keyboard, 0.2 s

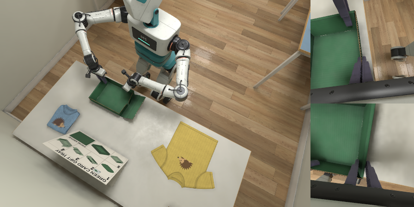R -374 1156 634, 9 99 -5, -88 11 46, 22. L -215 1160 586, -46 87 19, 46 4 89, 2. Base. Camera 1196, 2 93 36, 100 -3 0

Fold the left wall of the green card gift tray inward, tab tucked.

R> a3 r1 w2 i1 j3 x10 L> x2
